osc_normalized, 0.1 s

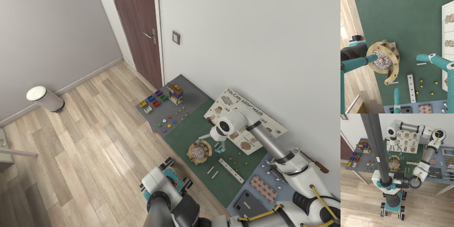R 408 14 1029, -3 -1 -100, 77 -64 -2, 103, tips 0 -58 199, 50 29 199, -50 29 199. Base. Camera 114 41 1774, 30 33 -89, 74 -68 0

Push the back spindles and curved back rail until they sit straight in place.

[-0.006, -0.002, 0.009, 0.003, 0.002, -0.221, -0.26, 0.000, 0.000, 0.000, 0.000, 0.000, 0.000, 0.000, 0.000, 0.000, 0.000, 0.000, 0.000]
